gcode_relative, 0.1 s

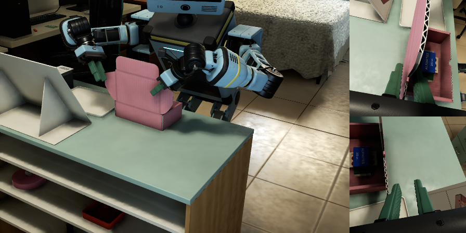R 612 -98 162, 23 63 -74, 96 0 30, 24. L 582 126 153, -2 -69 -72, -100 3 0, 19. Base. Camera 1739 851 726, -78 -44 -44, -50 86 3

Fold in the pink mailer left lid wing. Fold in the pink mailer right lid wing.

T1 G91 G1 X-2.2 Y-0.4 Z0.2 A0.0 B0.0 C-0.3 S24.0
T2 G91 G1 X0.0 Y-0.6 Z0.0 A0.0 B0.0 C0.0 S0.2
